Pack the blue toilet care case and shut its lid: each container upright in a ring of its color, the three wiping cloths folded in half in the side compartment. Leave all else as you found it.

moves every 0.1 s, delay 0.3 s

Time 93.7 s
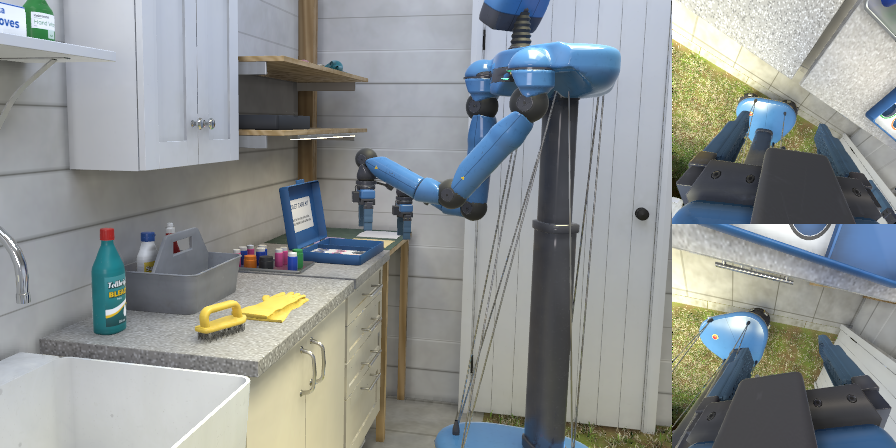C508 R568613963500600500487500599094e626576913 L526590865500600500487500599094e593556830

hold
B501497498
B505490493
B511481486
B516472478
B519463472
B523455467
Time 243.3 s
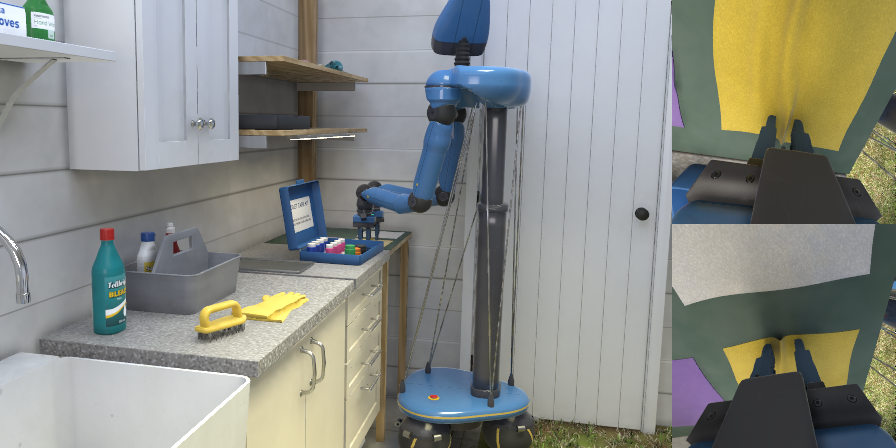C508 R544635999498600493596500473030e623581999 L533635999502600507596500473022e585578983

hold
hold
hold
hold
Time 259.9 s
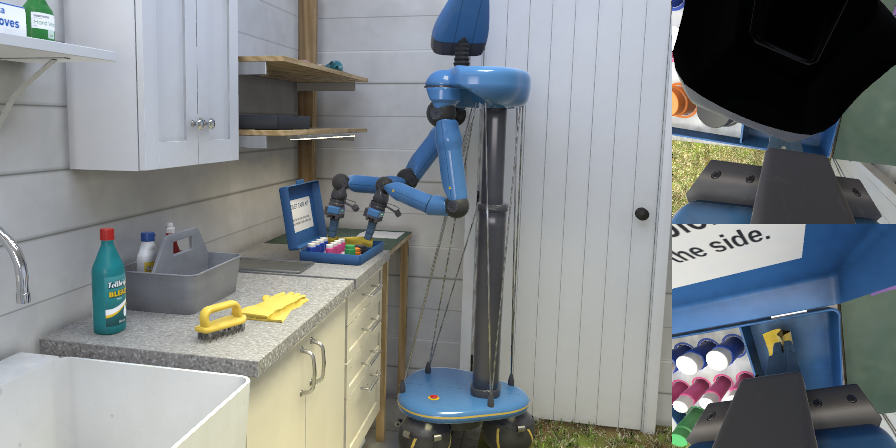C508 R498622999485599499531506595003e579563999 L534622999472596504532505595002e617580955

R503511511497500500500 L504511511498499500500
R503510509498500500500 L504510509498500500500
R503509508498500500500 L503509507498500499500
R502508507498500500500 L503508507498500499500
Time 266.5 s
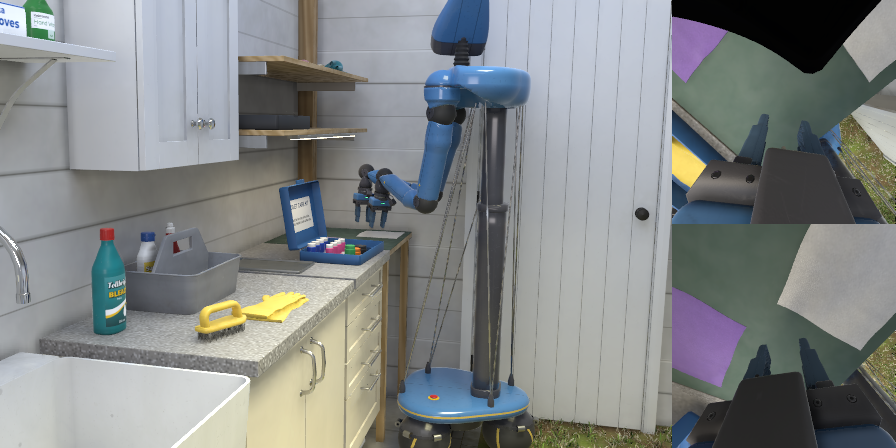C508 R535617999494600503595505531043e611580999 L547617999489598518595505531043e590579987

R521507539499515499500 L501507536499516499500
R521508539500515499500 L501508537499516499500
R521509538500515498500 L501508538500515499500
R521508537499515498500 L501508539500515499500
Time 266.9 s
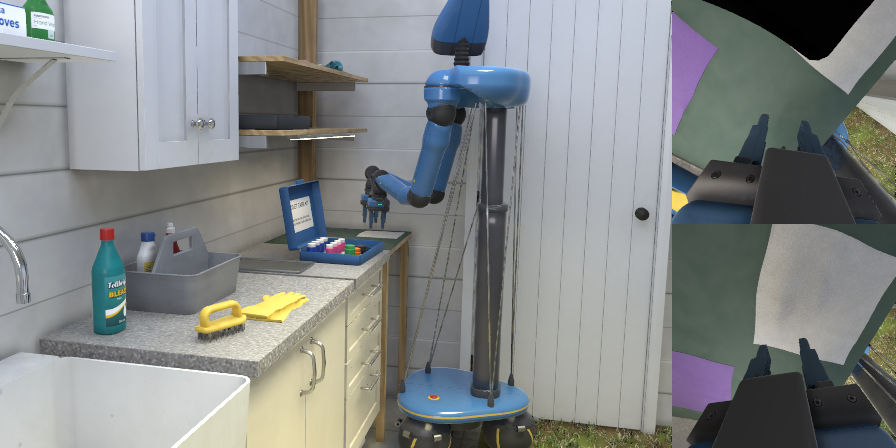C508 R545620999497600502600503507043e613580999 L548620999496598519600503507043e585573999

R521508535499515499500 L501508538499514499500
R519509532500514499500 L500508536499513499500
R516507527500511499500 L500507531500512500500
R513506520500508500500 L501506524500509500500
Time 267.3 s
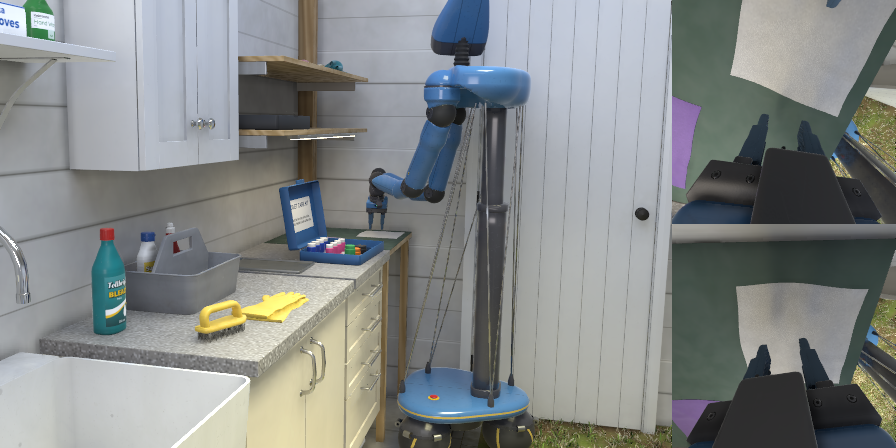C508 R555624999499600501599501484043e613579999 L549624999502598517599501484043e580563999

R507510511500505500500 L501508512
R502514503 L500511503500501500500
R500513499 L500513499
R500511499 L500511500
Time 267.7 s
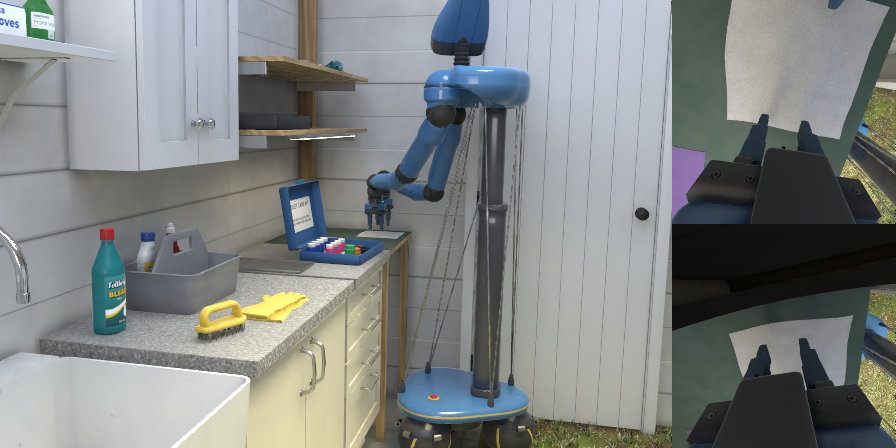C508 R560628999500600500596500471043e614578999 L549628999505599516596500471043e576551999

R499508500 L500508500
R500506500 L500505500
hold
hold
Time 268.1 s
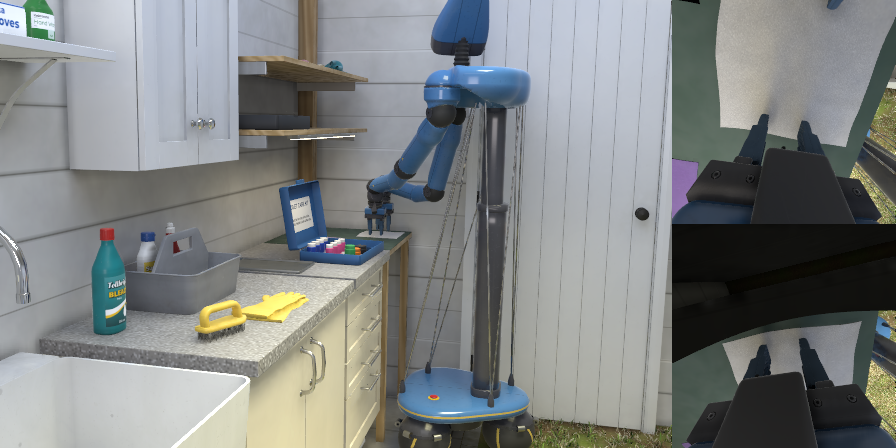C508 R560633999500600500596500471043e614578999 L549633999505599516596500470043e575548999

hold
hold
hold
hold
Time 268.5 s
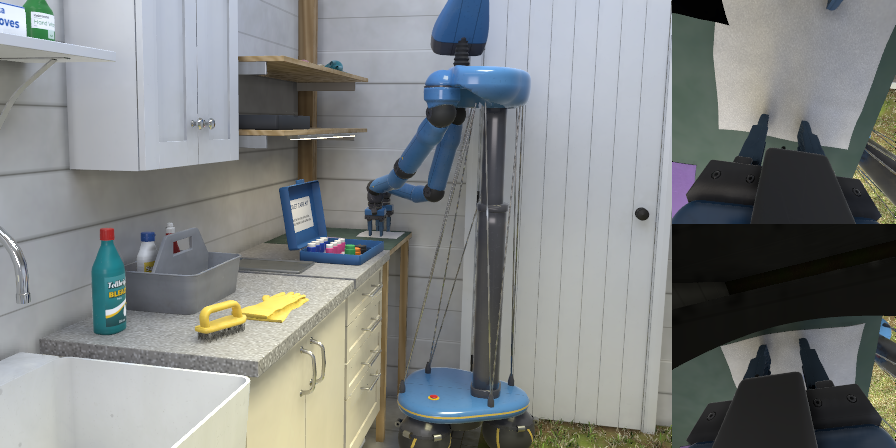C508 R560634999500600500596500471043e614579999 L549634999505599516596500470043e575548999

R502501499 L500501500
R503502499 L500503500
R503503499 L500503501
R501503499 L500502501
R500503500
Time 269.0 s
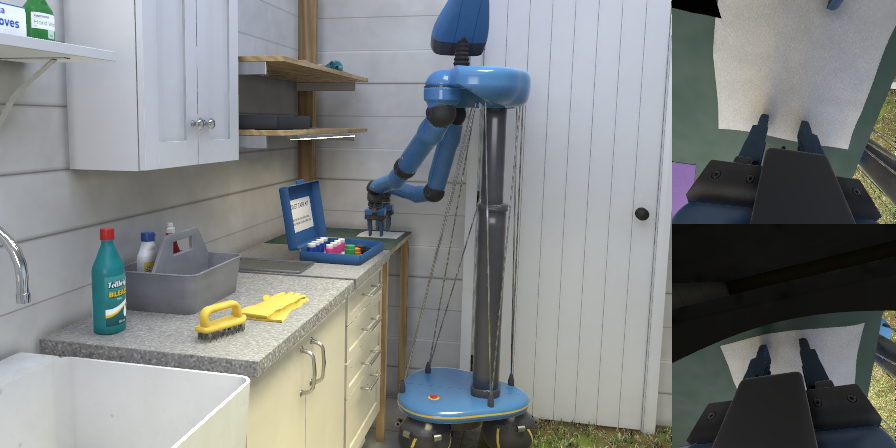C508 R561634999500600500596500471043e614579999 L549634999505599516596500470043e575547999

R500503501
R500504500
L500503500
hold
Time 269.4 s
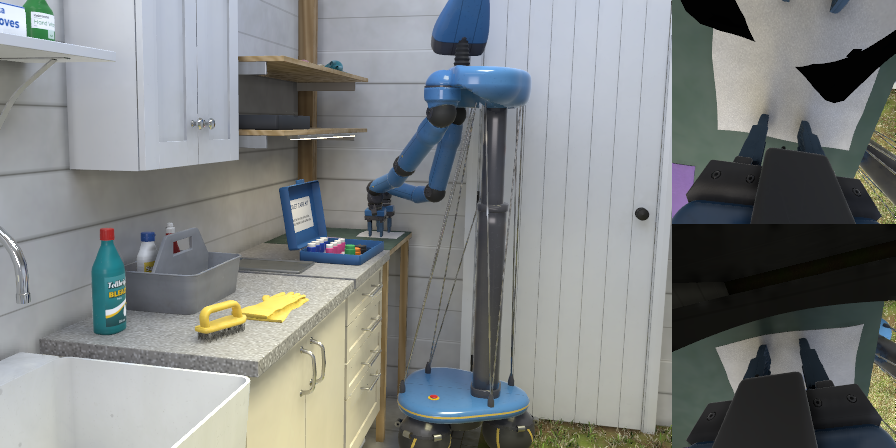C508 R561635999500600501596500471043e614579999 L549634999505599516596500470043e574546999

R500503500
hold
R500504500500500500497 L500504501500500500497
R500504500500500500508 L500503501501500500496
L500503501501500500508
hold
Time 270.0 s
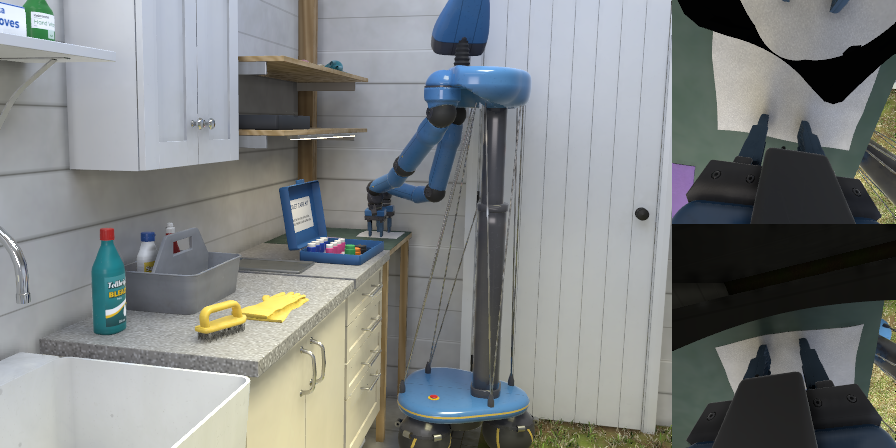C508 R561635999500600501596500471043e614579999 L549635999505599516596500470043e574545999

L500503500500500500497
R500503501499500500508
hold
hold
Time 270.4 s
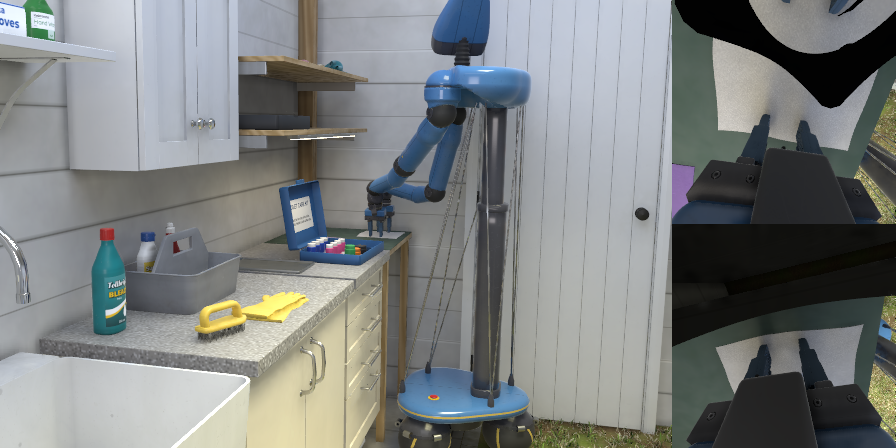C508 R561635999500600501596500471041e614579999 L549634999505599516596500470041e574546999

R500504500 L500503500500500500497
R500504500500500500508
L500504500500500500497
R499503500500500500508
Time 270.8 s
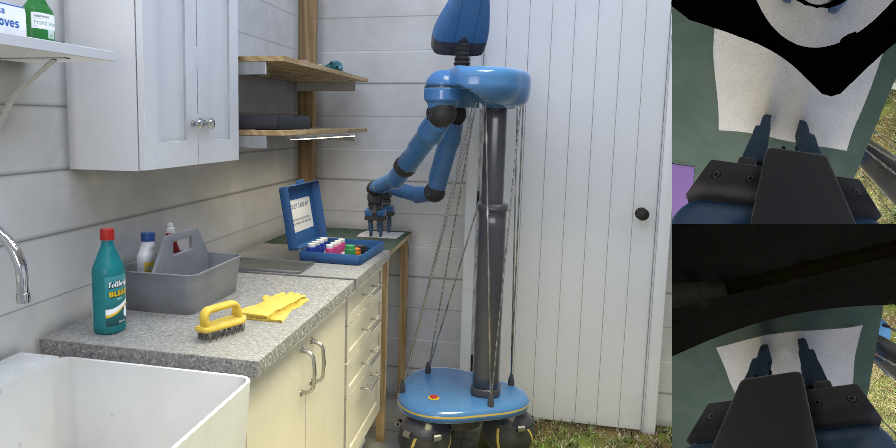C508 R561635999500600500596500471040e614579999 L549634999505599516595500470034e574546999

L499503500500500500497
R499504501499500500508
L499503500500500500497
R500503500500500500508
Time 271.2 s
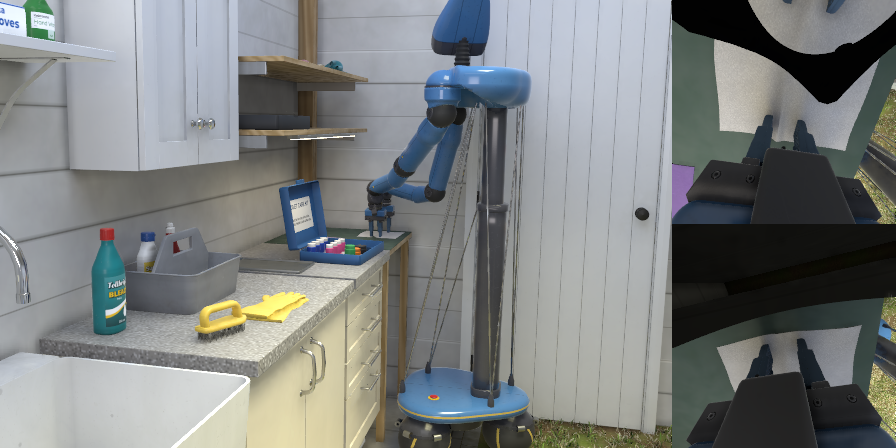C508 R561635999500600501596500471037e614579999 L550634999505599516595500470029e574546999

L500504500500500500497
R500504500500500500508
L500503500500500500497
R500503500499500500508
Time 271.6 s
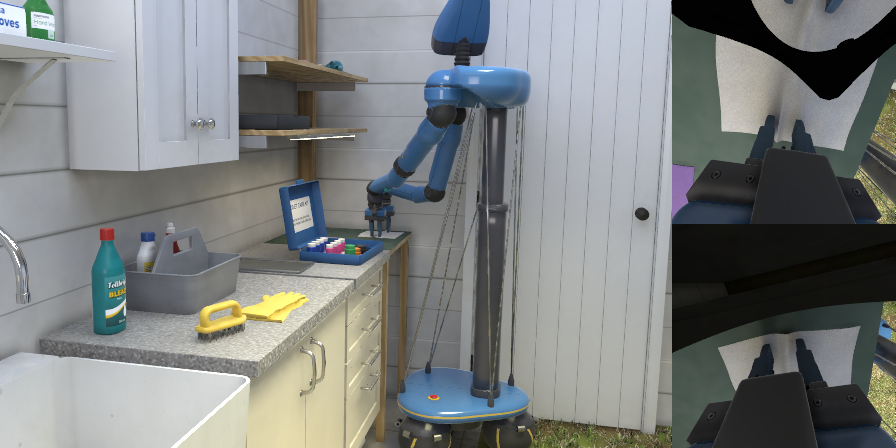C508 R561635999500600501596500471034e614579999 L549635999505599516595500470024e574546999

L499503500500500500497
R499504501500500500508
L500503500500500500497
R499503500500500500508
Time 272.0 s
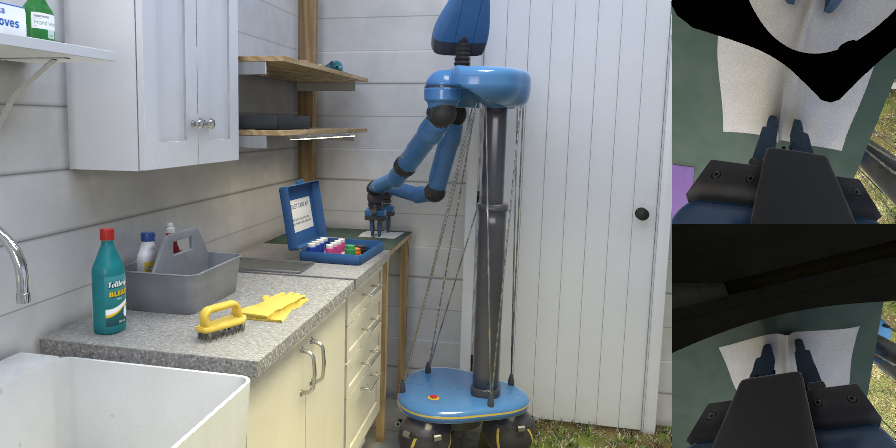C508 R561635999500600500596500471031e614579999 L549634999505599516595500470019e574546999

L499503500500500500497
R500504500499500500508
L500503500500500500497
R500504500500500500508
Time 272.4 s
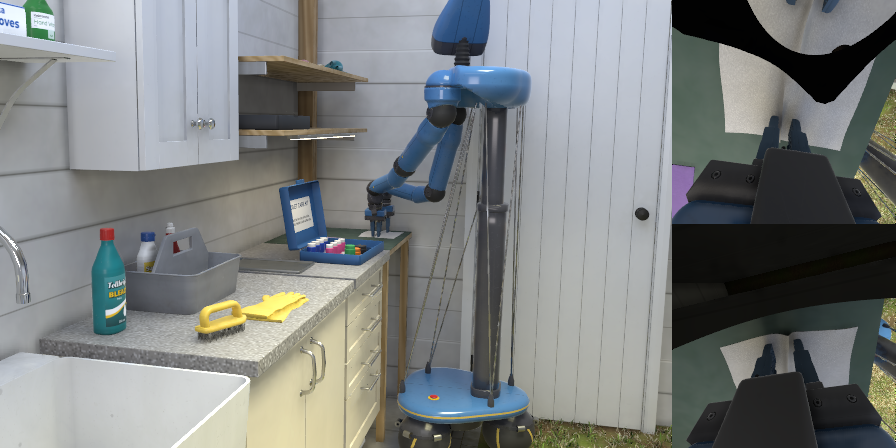C508 R561635999500600501596500471028e614579999 L549634999505599516595500470014e574546999

L499504500500500500497
R500503500500500500508
hold
R499504501499500500497 L500503499
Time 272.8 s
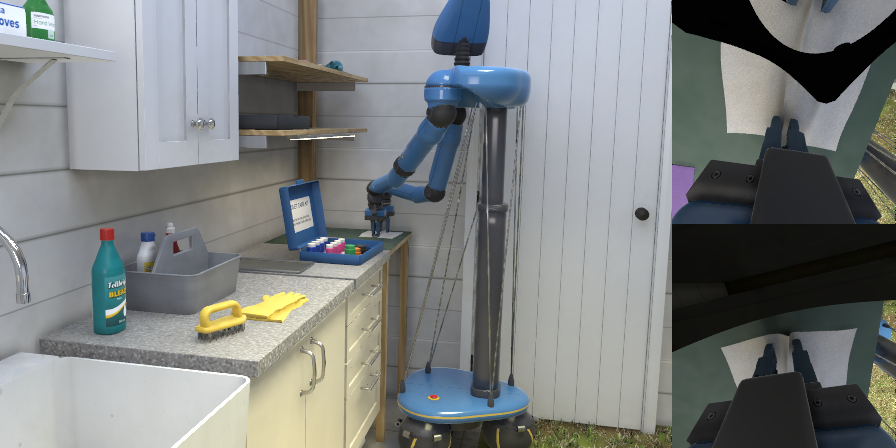C508 R561635999500600501596500471025e614579999 L549634999505598517595500470010e574546999

hold
R499504501500500500497
hold
R500503500500500500497 L500504500
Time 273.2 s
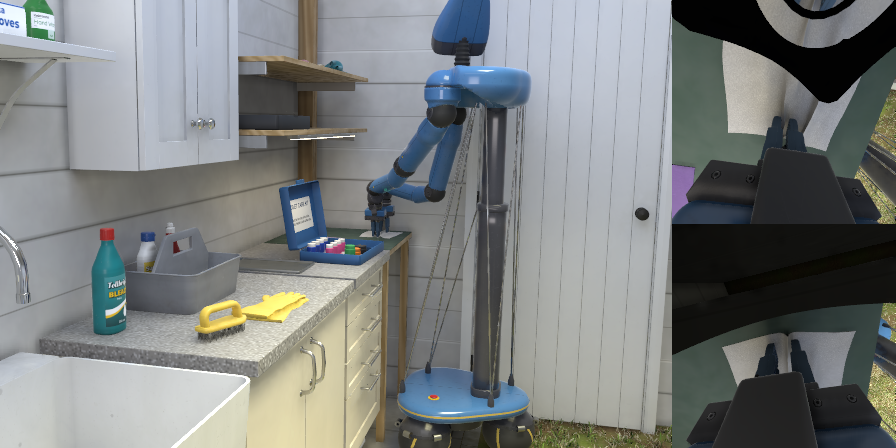C508 R561635999500600500596500471021e614579999 L550634999505598517595500470009e574547999

hold
R499504500500500500497
L499503499
R500504500499500500497
